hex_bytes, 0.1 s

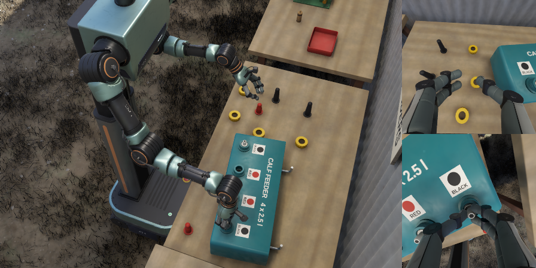R 56 1509 688, -1 100 -3, -63 -3 -77, 4, tips 0 -10 145, 12 11 147, -12 10 146. L 206 1452 1258, 60 76 -24, -37 -1 -93, 26, tips 0 22 146, 12 -21 146, -12 -21 147. Base. Camera 1685, -2 81 58, 100 3 0

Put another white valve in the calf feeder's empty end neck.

804801808800800800FFF800800800800800800800800800800800800800800800CBF800800800800800800800800800800800800
